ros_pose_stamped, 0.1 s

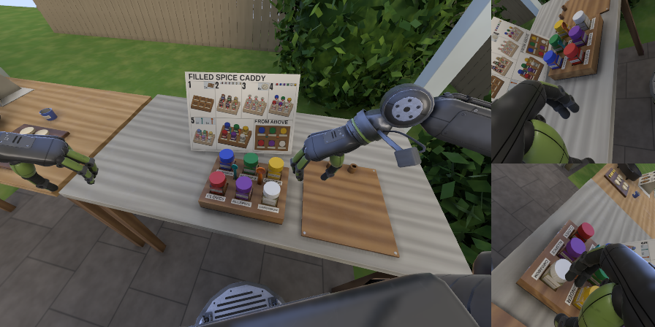R 339 -231 190, -1 0 -100, 31 95 -1, 43, tips 15 18 124, 24 76 125, 7 76 125, -10 40 66, -22 39 59. L 412 332 211, -1 0 -100, -17 99 0, 61, tips 15 -9 125, 24 -85 126, 6 -85 126, -10 -40 66, -21 -39 60. Base. Head -11 50. Camera 97 -14 567, 63 -12 -77, -19 -98 0
right_pose: {position: {x: 0.3389, y: -0.2306, z: 0.1896}, orientation: {x: -0.155, y: -0.988, z: 0.002, w: 0.006}}
right_gripper: {position: 0.0427}
right_thumb: {thumb_x: 0.0150, thumb_y: 0.0180, thumb_z: 0.1240}
right_index: {index_x: 0.0239, index_y: 0.0756, index_z: 0.1255}
right_middle: {middle_x: 0.0067, middle_y: 0.0758, middle_z: 0.1250}
right_ring: {ring_x: -0.0097, ring_y: 0.0398, ring_z: 0.0656}
right_little: {little_x: -0.0217, little_y: 0.0393, little_z: 0.0591}
left_pose: {position: {x: 0.4118, y: 0.3324, z: 0.2113}, orientation: {x: 0.085, y: -0.996, z: -0.001, w: 0.004}}
left_gripper: {position: 0.0608}
left_thumb: {thumb_x: 0.0151, thumb_y: -0.0088, thumb_z: 0.1247}
left_index: {index_x: 0.0241, index_y: -0.0846, index_z: 0.1255}
left_middle: {middle_x: 0.0062, middle_y: -0.0848, middle_z: 0.1255}
left_ring: {ring_x: -0.0096, ring_y: -0.0404, ring_z: 0.0660}
left_little: {little_x: -0.0214, little_y: -0.0388, little_z: 0.0597}
base: {forward: 0.0000, left: 0.0000, turn_left: 0.000}
head: {pan: -0.190, tilt: 0.873}

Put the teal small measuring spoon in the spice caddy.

finished: true
